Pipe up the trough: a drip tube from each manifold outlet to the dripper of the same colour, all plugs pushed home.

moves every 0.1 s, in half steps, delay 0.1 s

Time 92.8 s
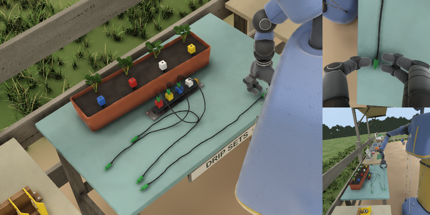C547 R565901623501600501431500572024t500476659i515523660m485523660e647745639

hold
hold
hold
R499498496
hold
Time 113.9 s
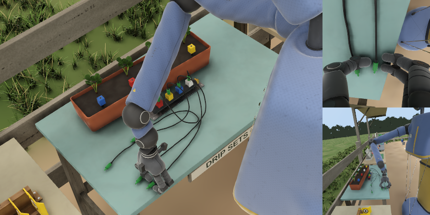C547 R455906528499600499572500430024t500476659i515523660m485523660e498759609

R499500496t500505500i500495501m500495500
R499502496i500495500
R499504498i500495500m500495500
Rt500503500i500495500m500495500
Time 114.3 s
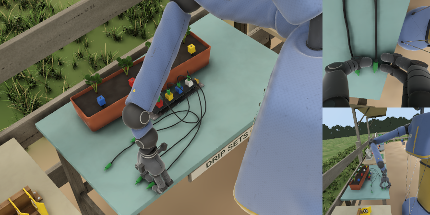C547 R455906528499600499572500430018t500479659i515519660m485519660e498760608

R501504497m500495500
R501506497t500503500i500496501m500495500
Rt500503500i500496501m500495500
Rt500503501i500496501m500496501
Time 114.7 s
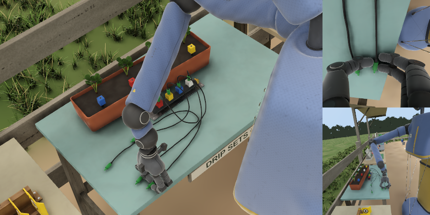C547 R455906528499600499572500430010t500482658i515514659m485514660e498760608

Rt500498501i500496501m500501501
Ri500496501m500502500
Rt500498500i500496500
Ri500496500
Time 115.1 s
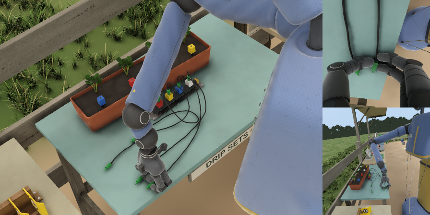C547 R455906527499600499572500430007t500483658i515511659m485513660e498760608

Ri500496501
hold
Ri500496501
Ri500496501
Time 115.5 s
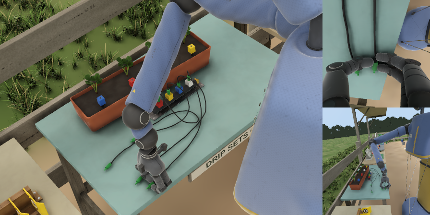C547 R455906527499600499571500430007t500482658i515508659m485514659e498760608

Ri500496501
Rt500501501i500501501
Rt500504500i500499500m500498500
Rt500506498i500497499m500496499
